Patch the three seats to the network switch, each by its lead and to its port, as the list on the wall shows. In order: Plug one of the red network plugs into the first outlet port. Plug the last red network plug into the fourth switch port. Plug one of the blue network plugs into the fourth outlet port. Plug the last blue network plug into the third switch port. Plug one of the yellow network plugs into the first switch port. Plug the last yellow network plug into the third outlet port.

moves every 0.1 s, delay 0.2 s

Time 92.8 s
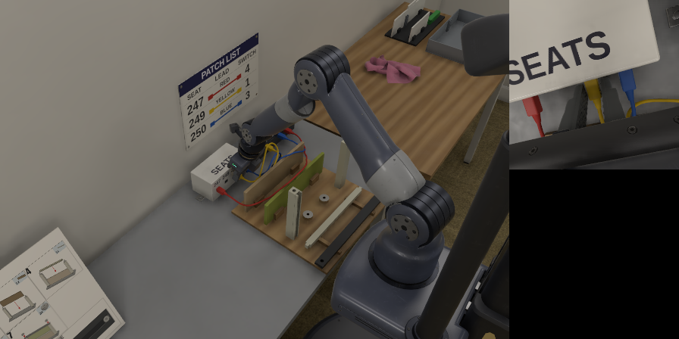C545 R485773521475595518560500580024e535648477

R501498499
R501491499
R501481499
R501468499
R503458498500500501507
R507453495
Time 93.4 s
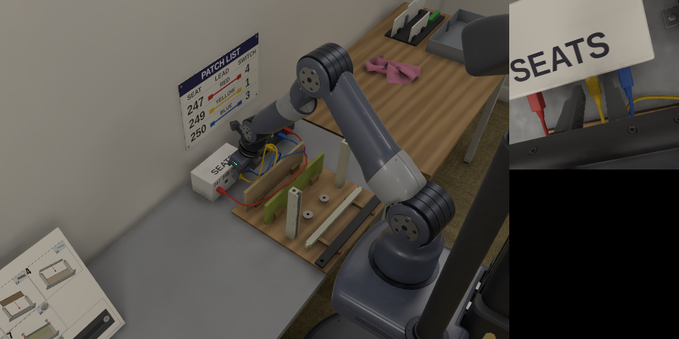C545 R486770521475595518560500580026e537645476

R513452491500500500517
R519455485
R524460481500500500514
R525464481
R524470482500500500507
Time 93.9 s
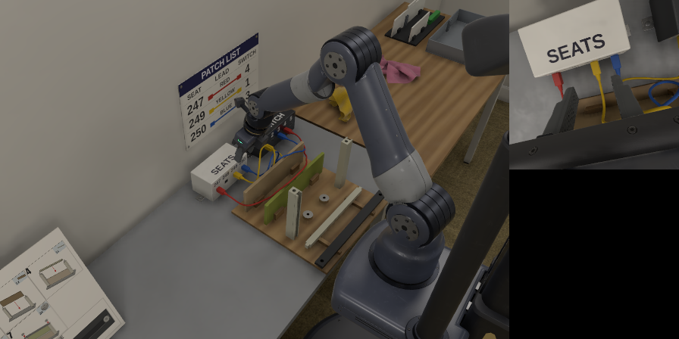C545 R491746517474595519560501580044e549629465

R519478486
R512486491
R506493496499500499500
hold
hold
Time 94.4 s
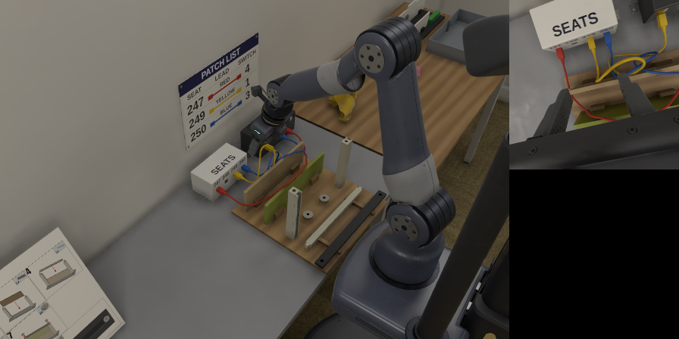C545 R501731509474595519560501580060e561619453

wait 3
R500500500
hold
R500500499
hold
hold
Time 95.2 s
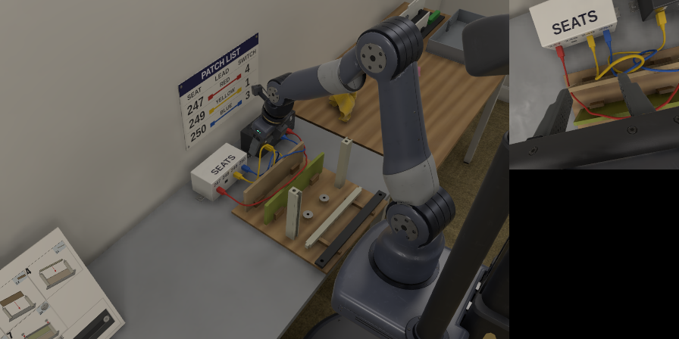C545 R501731509475595518560501580060e561619453

hold
hold
hold
hold
hold
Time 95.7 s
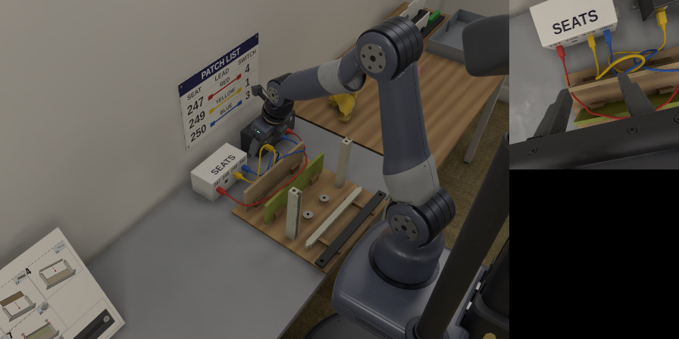C545 R501731509475595518560501580060e561619453

hold
hold
hold
hold
hold
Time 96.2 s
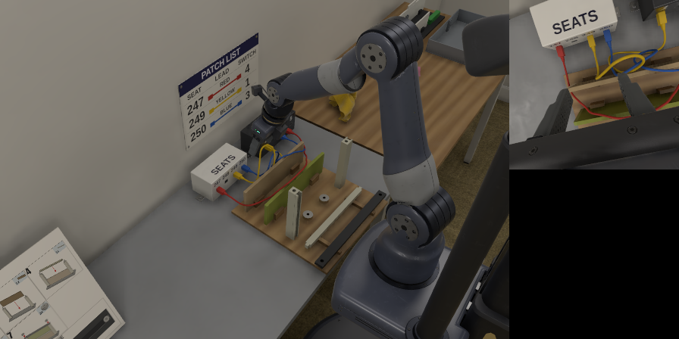C545 R501731509475595518560501580060e561619453

done
